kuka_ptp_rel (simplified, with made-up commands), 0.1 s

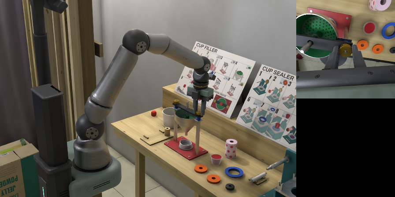R joints 23 24 17 98 -8 59 -19, 546 -88 229, 0 0 -100, 26 -96 0, 27. Torso joints 503. Camera -679 -1346 1075, 55 73 -41, 80 -60 0

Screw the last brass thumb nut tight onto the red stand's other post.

PTP_REL {A1 -1.89, A2 -0.17, A3 -2.46, A4 0.00, A5 1.17, A6 -0.09, A7 11.03}
GRIP(0.0)
